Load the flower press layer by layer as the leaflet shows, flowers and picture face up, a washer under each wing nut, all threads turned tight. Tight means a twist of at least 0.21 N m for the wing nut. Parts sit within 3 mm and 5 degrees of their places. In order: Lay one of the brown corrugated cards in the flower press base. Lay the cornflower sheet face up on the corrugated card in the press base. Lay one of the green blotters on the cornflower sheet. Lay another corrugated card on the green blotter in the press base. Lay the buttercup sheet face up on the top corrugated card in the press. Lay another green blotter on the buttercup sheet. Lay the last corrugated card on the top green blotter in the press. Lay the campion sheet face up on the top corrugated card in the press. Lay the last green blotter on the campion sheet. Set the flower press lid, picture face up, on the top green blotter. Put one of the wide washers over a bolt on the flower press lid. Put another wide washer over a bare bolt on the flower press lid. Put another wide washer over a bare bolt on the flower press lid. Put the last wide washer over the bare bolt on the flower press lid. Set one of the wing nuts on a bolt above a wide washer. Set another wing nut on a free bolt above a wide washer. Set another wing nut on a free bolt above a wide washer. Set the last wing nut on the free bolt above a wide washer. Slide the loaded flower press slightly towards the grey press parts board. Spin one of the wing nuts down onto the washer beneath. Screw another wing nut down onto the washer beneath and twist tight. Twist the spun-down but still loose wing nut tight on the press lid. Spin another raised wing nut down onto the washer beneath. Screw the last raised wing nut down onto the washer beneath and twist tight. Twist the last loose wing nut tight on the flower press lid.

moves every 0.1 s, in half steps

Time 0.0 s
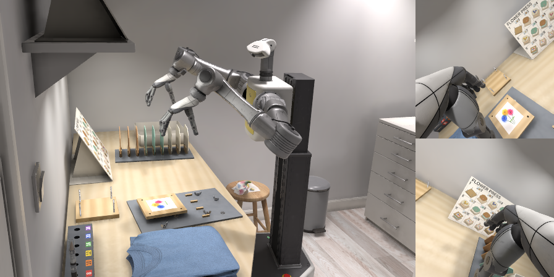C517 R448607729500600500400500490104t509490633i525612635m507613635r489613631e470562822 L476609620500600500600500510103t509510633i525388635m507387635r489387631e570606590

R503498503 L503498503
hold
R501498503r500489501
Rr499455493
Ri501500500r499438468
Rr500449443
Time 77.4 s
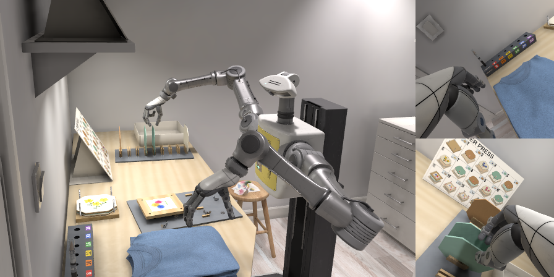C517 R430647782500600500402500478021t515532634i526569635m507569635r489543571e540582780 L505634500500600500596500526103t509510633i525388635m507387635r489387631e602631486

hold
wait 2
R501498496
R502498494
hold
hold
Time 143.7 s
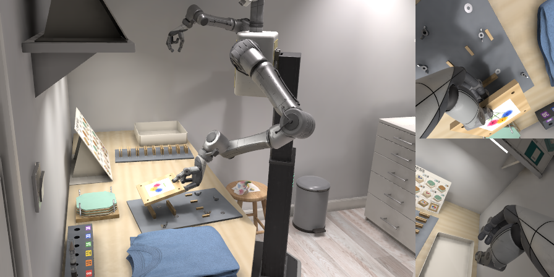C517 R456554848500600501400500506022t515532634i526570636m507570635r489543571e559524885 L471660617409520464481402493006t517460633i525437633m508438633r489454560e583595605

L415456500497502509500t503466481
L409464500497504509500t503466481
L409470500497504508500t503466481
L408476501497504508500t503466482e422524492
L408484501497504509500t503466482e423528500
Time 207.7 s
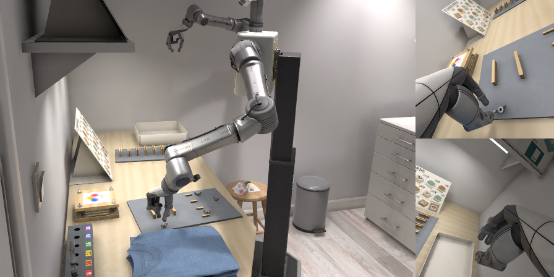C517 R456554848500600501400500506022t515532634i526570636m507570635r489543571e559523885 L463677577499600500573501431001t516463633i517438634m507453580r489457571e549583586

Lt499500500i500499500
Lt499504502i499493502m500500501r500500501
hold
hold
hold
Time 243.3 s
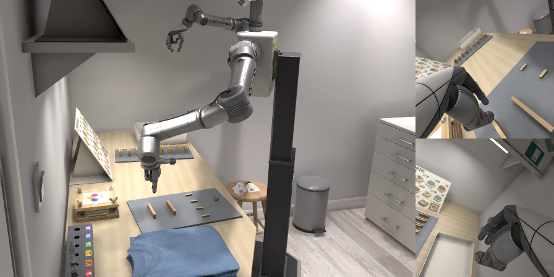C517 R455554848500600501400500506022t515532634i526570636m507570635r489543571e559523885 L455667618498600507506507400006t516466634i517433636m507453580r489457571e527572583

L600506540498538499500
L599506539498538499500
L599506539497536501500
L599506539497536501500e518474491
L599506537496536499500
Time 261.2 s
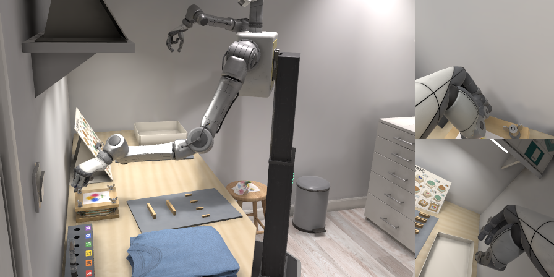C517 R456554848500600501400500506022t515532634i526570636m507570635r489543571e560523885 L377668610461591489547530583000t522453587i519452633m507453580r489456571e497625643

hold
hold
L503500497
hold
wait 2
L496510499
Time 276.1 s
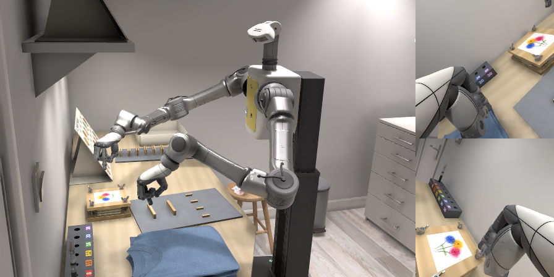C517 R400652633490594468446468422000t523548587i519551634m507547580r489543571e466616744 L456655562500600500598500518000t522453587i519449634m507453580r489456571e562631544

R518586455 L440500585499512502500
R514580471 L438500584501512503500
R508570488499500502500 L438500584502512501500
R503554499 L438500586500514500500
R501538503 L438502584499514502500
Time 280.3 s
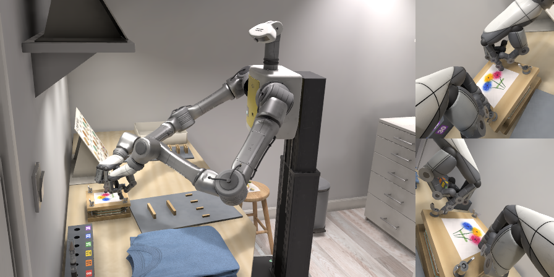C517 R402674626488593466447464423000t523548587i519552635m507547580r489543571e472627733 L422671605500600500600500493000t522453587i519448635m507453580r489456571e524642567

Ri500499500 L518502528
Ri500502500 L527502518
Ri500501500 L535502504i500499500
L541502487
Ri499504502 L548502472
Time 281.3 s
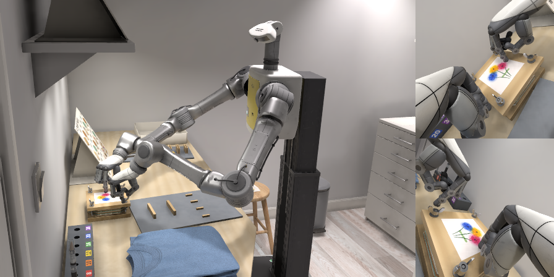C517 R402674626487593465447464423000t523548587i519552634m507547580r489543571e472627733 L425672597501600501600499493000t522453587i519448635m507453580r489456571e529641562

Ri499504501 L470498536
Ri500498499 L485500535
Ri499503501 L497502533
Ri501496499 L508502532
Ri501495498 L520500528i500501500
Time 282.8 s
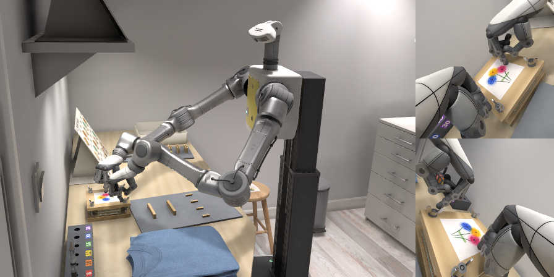C517 R401674625487593466447464423000t523548587i521549634m507547580r489543571e472627733 L422671600501600500600499493000t522453587i519449634m507453580r489456571e527642564

Ri501488494 L485500535
Ri499490495 L499502534i499497501
Ri500490495 L510500531
L520500528i499497501e506504502
Ri500495497 L527502520i500498501
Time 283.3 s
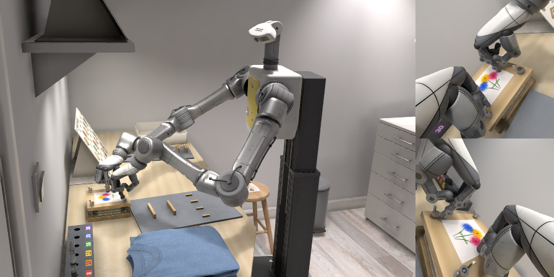C517 R402674624488593466447465423000t522547587i520543631m507547580r489543571e472627732 L424671607500600500600500493000t522453587i518443636m507453580r489456571e525643567

Ri501495497 L532502505i500501500
Ri501496498 L538502490i501504499
Ri500496498 L547502474i501507498
Ri500496498 L531502456i501508498
Ri500497498 L483502435i501510497
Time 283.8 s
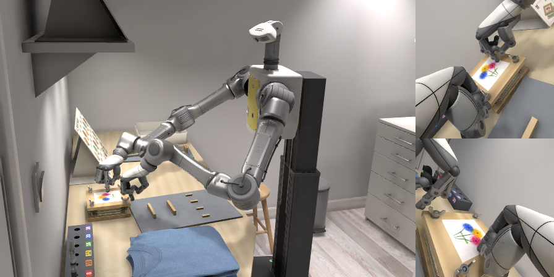C517 R402674625488593466447465423000t522548587i520545632m507547580r489543571e472627732 L433671601500600500600500493000t522453587i518446635m507453580r489456571e534644562

Ri500497498 L456502438i501504499
L470500466i500501500
L490498492i500498501
hold
Ri500497499
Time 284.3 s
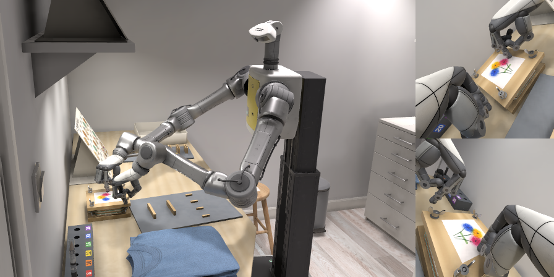C517 R402674625488593466447465423000t523548587i520545631m507547580r489543571e472627732 L428671594500600500600500493000t522453587i519449634m507453580r489456571e532641560

hold
Ri501496498
L497502503
L496502505
Ri500496498 L499502504
hold
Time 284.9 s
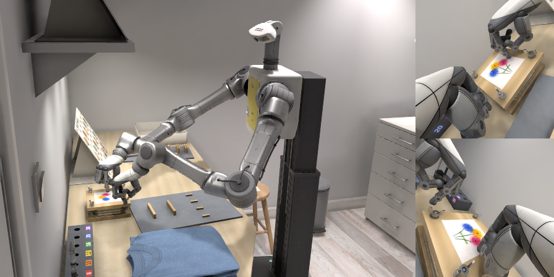C517 R402674625488593466447465423000t523548587i520544631m507547580r489543571e472627732 L428672595500600500600500493000t522453587i519448635m507453580r489456571e532641560

hold
Ri501496498 L478500520
L461500537
Ri501495498 L466500541
L481502536
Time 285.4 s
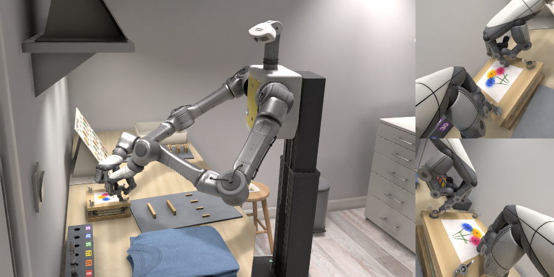C517 R402674625488593466447465423000t523548587i521543631m507547580r489543571e472627732 L422672601501600500600500493000t522453587i519448635m507453580r489456571e526642565

Ri500495498 L493500531
Ri500496498 L503500533
Ri501494497 L515500531
Ri500496498 L525502524
L533502509i500503499
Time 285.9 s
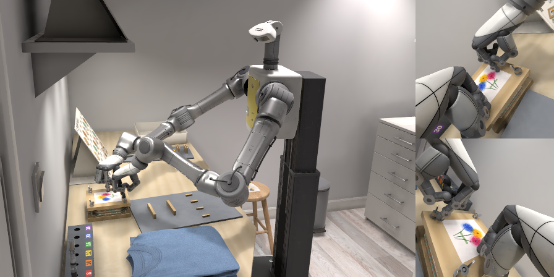C517 R402674625488593466447465423000t522547587i520542631m507547580r489543571e472627732 L424672608500600500600500493000t522453587i518445636m507453580r489456571e525644568

Ri501497498 L536502496
Ri500497498 L542500479
Ri499498499 L542502464i500505499
Ri498500500 L504502442i500503499
L457500436i500501500
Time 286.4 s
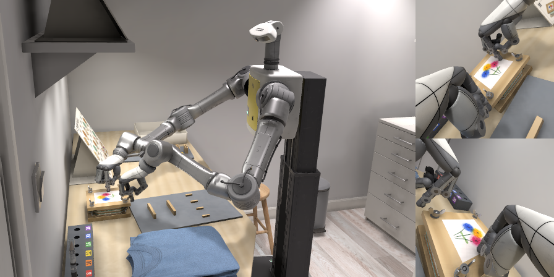C517 R402674625488593466447465423000t522547587i520543631m507547580r489543571e472627732 L431672599500600500600500493000t522453587i519450634m507453580r489456571e534644562

L442500473i500499500
Ri499501500 L449500518
Ri498502500 L465500539
Ri498503501 L480500538i500501500
L492500533i500501500
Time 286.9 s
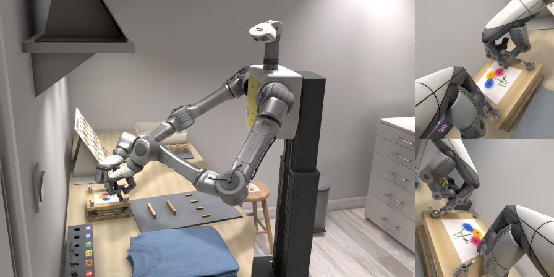C517 R402674625488593466447465423000t522548587i520543630m507547580r489543571e472626732 L421672603501600500600499493000t522453587i519450634m507453580r489456571e525642566

L503502533i500501500
L515502531i500499500
L525502526i500499500
L532502511
Ri498502501 L536502496
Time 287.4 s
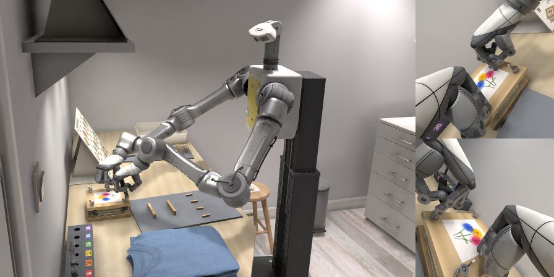C517 R402674625489593466447465423000t523548587i520543630m507547580r489543571e472626732 L427672609500600500600500493000t522453587i519449634m507453580r489456571e527645568

L543500479
L542502464
L503502444
L457502436i500498501
L442500473
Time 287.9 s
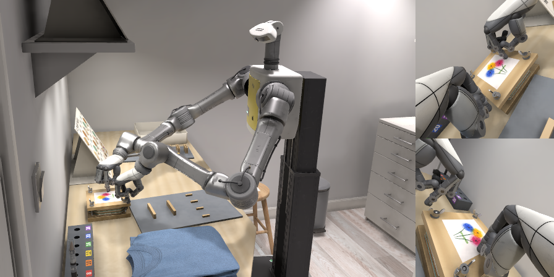C517 R402674625488593466447465423000t523548587i520543630m507547580r489543571e472626732 L428672596500600500600500493000t522453587i519450634m507453580r489456571e532643562

L449500518
L465500539
Ri498502501 L480500538
L494500534
L503500533i499499500
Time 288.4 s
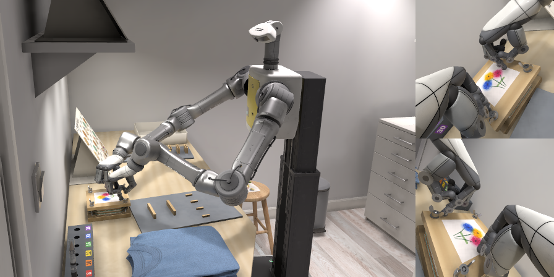C517 R402674625488593466447465423000t523548587i520542630m507547580r489543571e472626732 L422672605500600500600500493000t522453587i519448635m507453580r489456571e524643567

L515500531
L525502526
L532502511i500499500e519504490
L536502496
Ri498502501 L543502479
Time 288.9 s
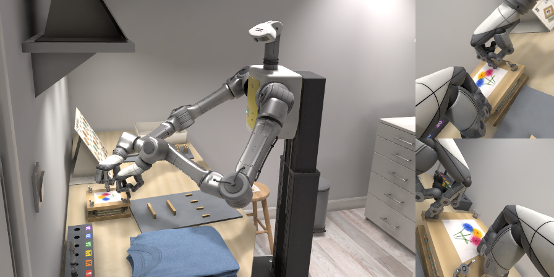C517 R402674625489593466447465423000t523548587i520543630m507547580r489543571e472627732 L429672608500600500600500493000t522453587i519450634m507453580r489456571e528645566

Ri498502501 L542502464i499498501
L503502444i499498501
L455500435
Ri498502501 L440500472i500501500
L449500518
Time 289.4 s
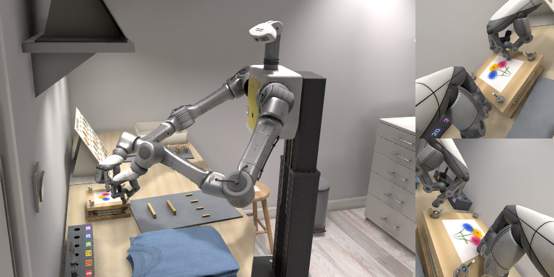C517 R402674625488593466447465423000t522548587i520542630m507547580r489543571e472626732 L425672598501600501600499493000t522453587i519449634m507453580r489456571e530641562

Ri497504501 L467500539
L480500538
Ri497505502 L492502533
Ri497504502 L503502533
Ri497504502 L515500531
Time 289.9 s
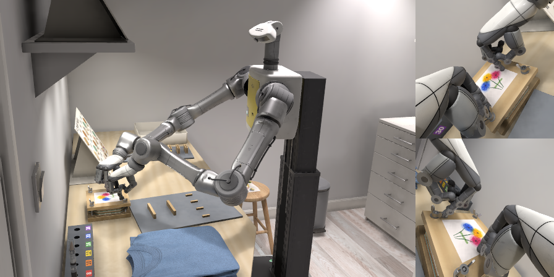C517 R402674625488593466447465423000t523548587i520543630m507547580r489543571e472627732 L422672606500600500600500493000t522453587i518447635m507453580r489456571e524643567

L525502526
L532502511
L536502496
Ri498503501 L544502477
L542502464
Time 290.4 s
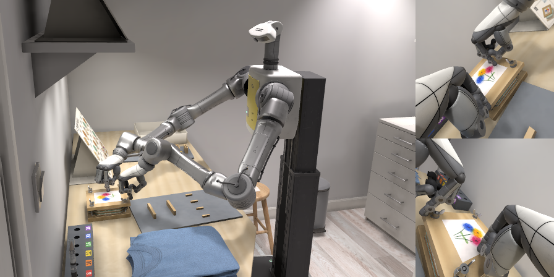C517 R402674625489593466447465423000t523548587i520543630m507547580r489543571e472627732 L431672607500600500600500493000t522453587i518447635m507453580r489456571e531645565

L501502443i501503499
L458502432i500501500
Ri498501501 L461500454
L484500484i500499500
Ri498501501
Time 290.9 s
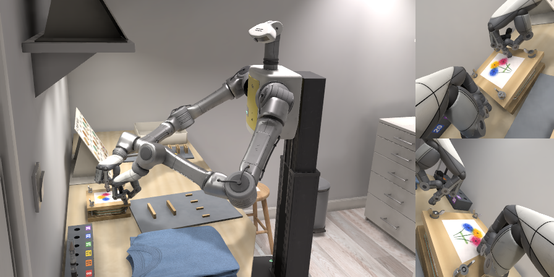C517 R402674625489593466447465423000t523548587i520542630m507547580r489543571e472627732 L427672595500600501600500493000t522453587i519450634m507453580r489456571e532641560

L499500502
Li499498501
Ri498502501
L488502511
Ri498503501 L470500530
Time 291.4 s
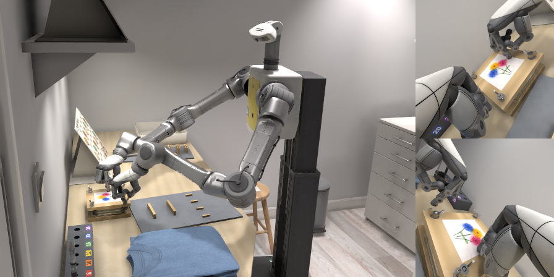C517 R402674625488593466447465423000t522548587i520542631m507547580r489543571e472627732 L427672596500600500600500493000t522453587i519449634m507453580r489456571e531641561

L465500539
Ri498504501 L472500537
L486502533
L499502534
Ri498503502 L510500531
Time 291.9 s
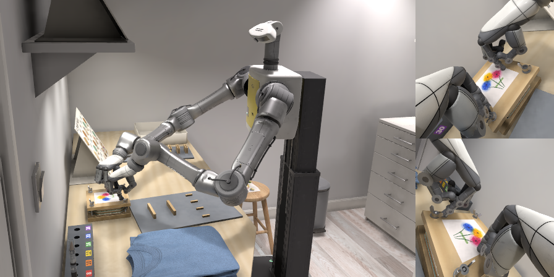C517 R402674625488593466447465423000t523548587i520543630m507547580r489543571e472627732 L422672606500600500600500493000t522453587i518447635m507453580r489456571e524643567

L522500529
Ri498502501 L527502518
L533504503
L539502486
L548502472
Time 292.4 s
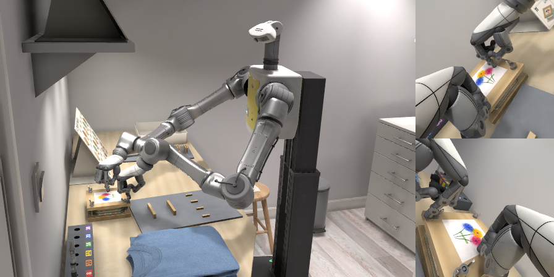C517 R402674625489593466447465423000t523548587i520543630m507547580r489543571e472627732 L431672607500600500600500493000t522453587i518446635m507453580r489456571e530645566

Ri499501501 L526500452i501504499
L477500433
Ri499500500 L445502451
L443502499i500499500
Ri499500500 L457500531498500499500
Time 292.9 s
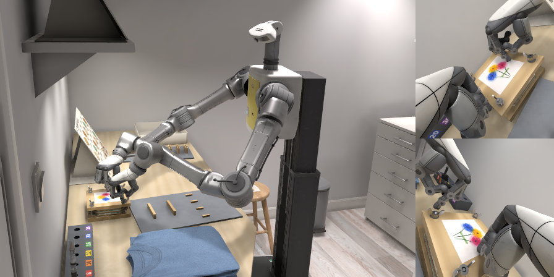C517 R402674625488593466447465423000t523548587i520542630m507547580r489543571e472627732 L424673599501600501600499493000t522453587i519450634m507453580r489456571e529642563

L473498539
L487500536i499498501
L501500534i499498501
L506500530i499498501
L509502522i500499500
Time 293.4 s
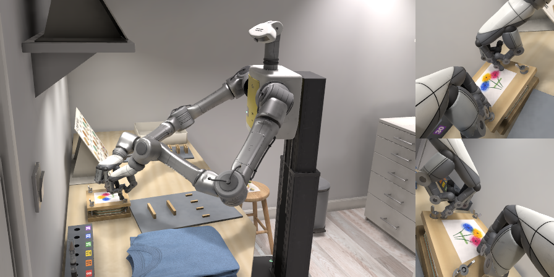C517 R402674625488593466447465423000t523548587i520542630m507547580r489543571e472626732 L422672606500600500600500493000t522453587i518445635m507453580r489456571e524643568

L508502513
L504502506i500501500
L502488494i501506498
L503464480i501509497
L502458475e499476474
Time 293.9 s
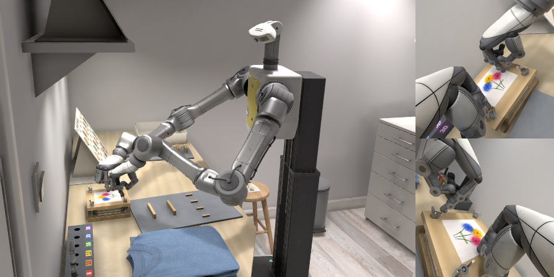C517 R402674625488593466447465423000t523548587i520542630m507547580r489543571e472627732 L423667605500600500600500493000t522453587i519449634m507453580r489456571e524642566

L501478485500500500500e500484483
L498494495i500501500
L498500499i500499501
Li500498501
hold
hold
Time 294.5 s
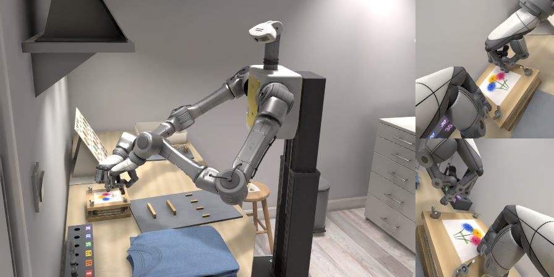C517 R402674625488593466447465423000t523548587i520542630m507547580r489543571e472627732 L424666603500600500600500493000t522453587i519449634m507453580r489456571e524640564

L489504507500498500500
L481508512
L485518512
L494530504
L499530502
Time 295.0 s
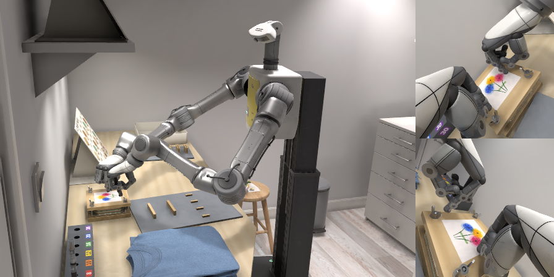C517 R402674625488593466447465423000t523548587i520542630m507547580r489543571e472627732 L421669605500600500600500494000t522453587i519449634m507453580r489456571e523642567

L500524500
L502512505
L509504512
L517502519
L524502521
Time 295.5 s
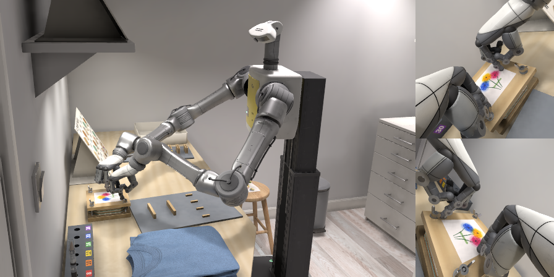C517 R402674625488593466447465423000t523548587i520542630m507547580r489543571e472627732 L422672606500600500600500494000t522453587i519446635m507453580r489456571e525644568

L531502513
L537502498i500505498
L547502483i500506498
L546504465
L508504441i501509498
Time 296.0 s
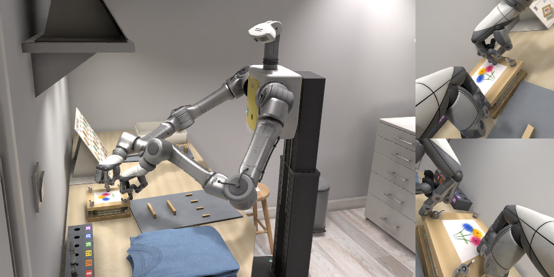C517 R402674625489593466447465423000t523548587i520542630m507547580r489543571e472627732 L432672607499600500600501493000t522453587i518443636m507453580r489456571e534645564

L459500430i501504499
L442502471i500499500
L451502519
L468500537
L482498532i500498501
